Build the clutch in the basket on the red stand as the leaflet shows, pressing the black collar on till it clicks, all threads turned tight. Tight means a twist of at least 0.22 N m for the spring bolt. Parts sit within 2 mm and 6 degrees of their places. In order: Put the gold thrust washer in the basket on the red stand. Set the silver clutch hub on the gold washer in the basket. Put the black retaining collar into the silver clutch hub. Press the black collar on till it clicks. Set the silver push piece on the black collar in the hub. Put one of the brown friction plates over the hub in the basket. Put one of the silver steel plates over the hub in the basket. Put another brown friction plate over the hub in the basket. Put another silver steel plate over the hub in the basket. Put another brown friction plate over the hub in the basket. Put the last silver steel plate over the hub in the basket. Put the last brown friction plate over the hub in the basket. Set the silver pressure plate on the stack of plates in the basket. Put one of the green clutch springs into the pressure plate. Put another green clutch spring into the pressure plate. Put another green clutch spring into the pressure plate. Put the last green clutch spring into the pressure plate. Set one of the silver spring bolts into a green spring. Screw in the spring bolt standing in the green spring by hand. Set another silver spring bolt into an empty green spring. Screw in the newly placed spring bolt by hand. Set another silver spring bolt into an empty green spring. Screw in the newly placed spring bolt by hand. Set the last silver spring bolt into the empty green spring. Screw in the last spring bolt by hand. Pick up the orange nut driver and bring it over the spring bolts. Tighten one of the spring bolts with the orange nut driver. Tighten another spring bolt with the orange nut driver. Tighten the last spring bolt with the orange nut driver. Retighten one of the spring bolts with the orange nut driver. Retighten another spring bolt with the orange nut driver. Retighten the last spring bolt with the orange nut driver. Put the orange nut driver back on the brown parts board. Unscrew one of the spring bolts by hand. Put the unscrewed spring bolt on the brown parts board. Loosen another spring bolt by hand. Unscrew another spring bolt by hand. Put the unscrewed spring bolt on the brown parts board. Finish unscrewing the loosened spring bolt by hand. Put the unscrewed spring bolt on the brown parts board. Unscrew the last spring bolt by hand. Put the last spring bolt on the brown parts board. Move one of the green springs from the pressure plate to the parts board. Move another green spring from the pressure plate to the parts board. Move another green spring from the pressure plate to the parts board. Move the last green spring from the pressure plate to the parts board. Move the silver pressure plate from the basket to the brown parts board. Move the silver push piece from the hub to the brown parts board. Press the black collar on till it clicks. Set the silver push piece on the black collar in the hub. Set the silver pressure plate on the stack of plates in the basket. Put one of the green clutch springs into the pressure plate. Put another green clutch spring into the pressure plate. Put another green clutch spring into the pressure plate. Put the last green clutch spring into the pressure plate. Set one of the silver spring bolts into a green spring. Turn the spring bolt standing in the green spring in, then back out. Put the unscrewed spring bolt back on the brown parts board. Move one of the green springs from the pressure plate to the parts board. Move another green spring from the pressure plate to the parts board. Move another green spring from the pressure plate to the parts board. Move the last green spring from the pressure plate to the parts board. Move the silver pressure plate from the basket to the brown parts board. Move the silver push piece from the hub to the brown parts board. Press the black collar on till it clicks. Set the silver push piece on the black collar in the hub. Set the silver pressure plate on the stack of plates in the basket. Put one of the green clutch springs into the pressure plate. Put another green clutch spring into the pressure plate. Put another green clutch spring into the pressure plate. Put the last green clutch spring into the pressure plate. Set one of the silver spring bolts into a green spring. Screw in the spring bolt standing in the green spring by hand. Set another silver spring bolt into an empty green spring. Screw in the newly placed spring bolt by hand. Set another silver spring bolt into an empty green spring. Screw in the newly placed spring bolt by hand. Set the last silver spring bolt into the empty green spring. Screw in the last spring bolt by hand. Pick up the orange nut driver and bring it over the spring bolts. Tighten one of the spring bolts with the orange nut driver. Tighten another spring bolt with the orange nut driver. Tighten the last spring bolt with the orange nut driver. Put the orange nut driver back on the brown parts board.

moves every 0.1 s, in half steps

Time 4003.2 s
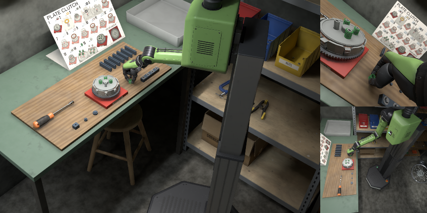C543 R479853679500600500419500559004t515533624i516561626m506543569r490541561e568787648

hold
hold
R500492500
R500482500
R500472500500502500500
R498468498
